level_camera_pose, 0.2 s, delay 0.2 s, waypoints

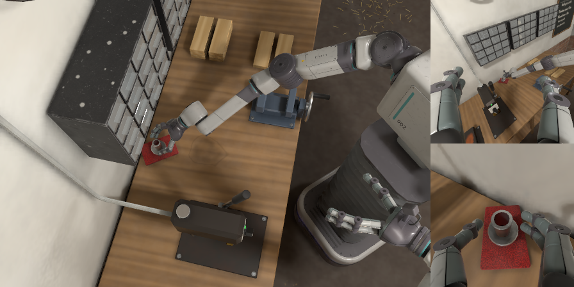R -334 1495 643, -74 62 -28, -36 0 93, 65, tips 0 -42 146, 12 40 147, -12 40 147. L 256 883 237, -72 23 66, 70 29 66, 126, tips 0 75 145, 12 -74 147, -12 -74 147. Camera 1562, -6 92 39, 100 6 0
R417874411426562472464500593065t500500500i500500500m500500500 L564721309428523566570529566126t500500500i500500500m500500500

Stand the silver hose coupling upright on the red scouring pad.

R417873411426561471464500593073t500497500i500504500m500504500 L564721309428523566569529566126
